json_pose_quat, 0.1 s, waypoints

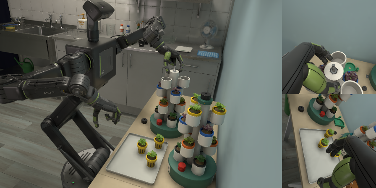R 296 -382 219, -1 -1 -100, 65 76 -1, 63, tips 15 8 124, 24 85 126, 6 86 125, -10 40 66, -22 39 60. L 492 7 363, 31 -42 -86, -80 -60 0, 54, tips 15 -11 125, 24 -81 126, 6 -81 125, -10 -42 57, -22 -41 51. Base. Camera 664 -1060 734, -28 85 -44, 94 33 6
{"right": {"position": [0.296, -0.382, 0.219], "rotation": [0.003, -0.348, -0.938, 0.005], "gripper": 0.063, "thumb": [0.015, 0.008, 0.124], "index": [0.024, 0.085, 0.126], "middle": [0.006, 0.086, 0.125], "ring": [-0.010, 0.040, 0.066], "little": [-0.022, 0.039, 0.060]}, "left": {"position": [0.492, 0.007, 0.363], "rotation": [0.122, 0.860, -0.433, 0.240], "gripper": 0.054, "thumb": [0.015, -0.011, 0.125], "index": [0.024, -0.081, 0.126], "middle": [0.006, -0.081, 0.125], "ring": [-0.010, -0.042, 0.057], "little": [-0.022, -0.041, 0.051]}, "base": [0.000, 0.000, 0.000]}

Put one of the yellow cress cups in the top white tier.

{"right": {"position": [0.337, -0.346, 0.199], "rotation": [-0.001, -0.388, -0.921, 0.000], "gripper": 0.064, "index": [0.024, 0.086, 0.125], "little": [-0.021, 0.039, 0.060]}, "left": {"position": [0.473, 0.032, 0.393], "rotation": [0.122, 0.860, -0.434, 0.240], "gripper": 0.062, "thumb": [0.016, -0.008, 0.124], "index": [0.024, -0.085, 0.125], "middle": [0.006, -0.085, 0.125], "ring": [-0.010, -0.041, 0.062], "little": [-0.022, -0.039, 0.056]}}
